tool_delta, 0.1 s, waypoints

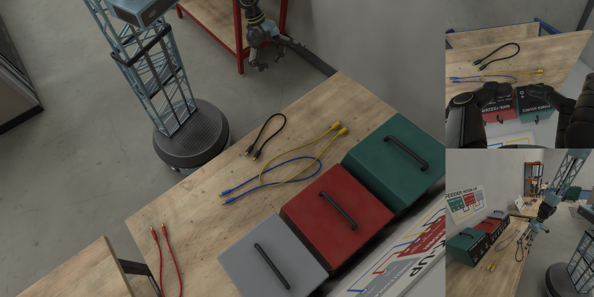R 111 781 780, 31 91 -26, 87 -16 47, 26, tips 0 -26 158, 30 125 157, 0 23 160, -30 125 157. Base. Camera 1952, -10 88 47, 99 11 0

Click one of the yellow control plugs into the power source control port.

R472532506490493529500t500500500i500501500m500500500r500501500
